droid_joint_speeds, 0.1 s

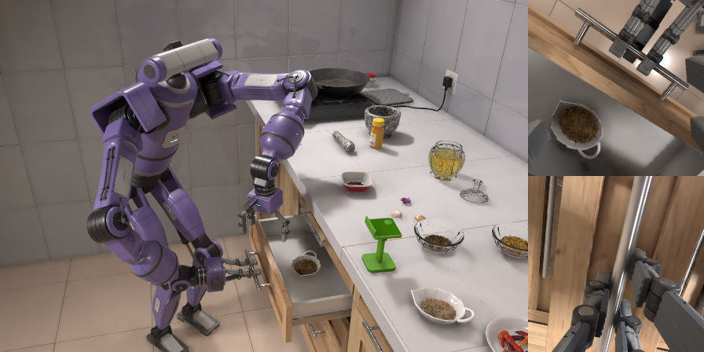R joints 63 58 -96 90 -109 -52 -107, 509 -62 685, 60 80 -5, 3 4 100, 12. L joints 128 41 -109 100 -83 61 1, 540 -31 832, 1 3 -100, -99 -16 -1, 126. Torso joints 389. Camera 1377 -1046 1751, -56 68 -47, 77 64 0

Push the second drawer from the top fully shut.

[0.16, -0.39, 0.16, -0.32, 0.13, 0.27, 0.02, 1.00, 0.00, 0.00, 0.00, 0.00, 0.00, 0.00, 0.00, 0.01, 0.000]
